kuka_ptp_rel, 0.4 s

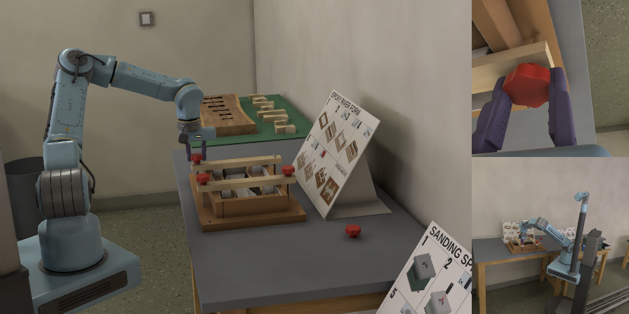R joints -59 53 -73 104 -102 -80 117, 541 128 115, 0 0 -100, -81 59 0, 33. Torso joints 501. Base. Camera -559 -1313 693, 63 71 -31, 74 -67 -5

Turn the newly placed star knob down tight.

PTP_REL {A1 -0.46, A2 3.05, A3 -2.71, A4 -1.82, A5 4.04, A6 -4.03, A7 35.46}
GRIP(0.0)
